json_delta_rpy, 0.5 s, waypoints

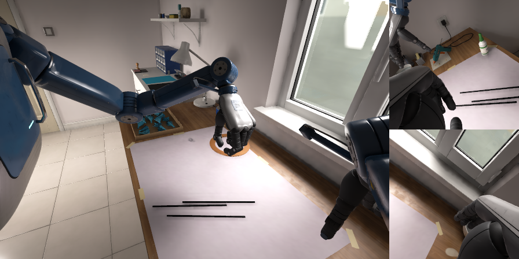R 778 -299 183, 0 0 -100, 100 0 0, 136, tips 21 -15 175, 30 148 177, 6 149 178, -18 150 173, -40 147 146. L 660 53 165, -14 3 -99, -3 100 4, 8, tips 24 -44 154, 25 -84 156, 9 -62 105, -14 -58 94, -30 -55 85. Camera 342 -401 566, 35 79 -50, 91 -41 0

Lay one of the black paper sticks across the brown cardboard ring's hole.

{"left": {"position": {"x": -9.9, "y": -94.8, "z": -129.4}, "rotation": {"roll": -2.4, "pitch": 1.8, "yaw": -25.8}, "grip": 0.03, "thumb": {"thumb_x": 0.0, "thumb_y": -3.6, "thumb_z": 0.2}, "index": {"index_x": 0.0, "index_y": -1.1, "index_z": 0.1}, "middle": {"middle_x": 0.0, "middle_y": 0.2, "middle_z": -0.4}, "ring": {"ring_x": 0.0, "ring_y": 1.1, "ring_z": 0.1}, "little": {"little_x": 0.1, "little_y": -0.2, "little_z": 0.1}}}
